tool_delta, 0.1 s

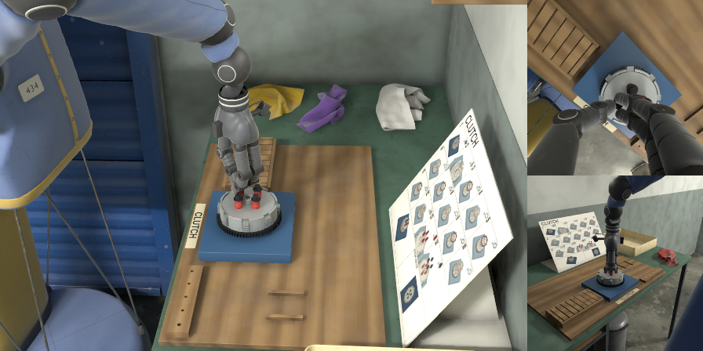R -78 877 1303, 0 100 1, 58 0 -81, 0, tips 0 -10 176, 15 8 177, -15 12 178. Base. Camera 1805, -2 56 83, 100 3 0

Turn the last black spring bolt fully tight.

R502501500500500552500t500510496i500493497m500490496 B500500500
